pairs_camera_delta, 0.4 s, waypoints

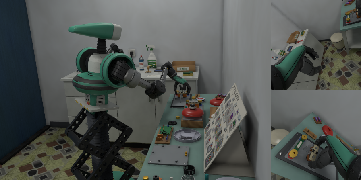R 338 17 2017, 6 95 30, 97 1 -24, 68, tips 15 5 125, 24 88 125, 7 89 125, -10 40 65, -22 39 58. L -52 -164 2239, 7 96 28, -90 18 -40, 30, tips 15 -24 125, 24 -69 126, 6 -69 125, -10 -41 66, -21 -39 59. Base. Camera 648, -7 -96 -28

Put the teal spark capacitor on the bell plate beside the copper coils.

R: position x=-1 y=-19 z=-5 grip=+1 thumb thumb_x=+0 thumb_y=+0 thumb_z=+0 index index_x=+0 index_y=+0 index_z=+0 middle middle_x=+0 middle_y=+1 middle_z=+0 ring ring_x=+0 ring_y=+0 ring_z=+1 little little_x=+0 little_y=+0 little_z=+1 | L: position x=+0 y=+0 z=+0 thumb thumb_x=+0 thumb_y=+0 thumb_z=+0 index index_x=+0 index_y=+0 index_z=+0 middle middle_x=+0 middle_y=+0 middle_z=+0 ring ring_x=+0 ring_y=+0 ring_z=+0 little little_x=+0 little_y=+0 little_z=-1 | base forward=+0 left=+0 turn_left=+0.0
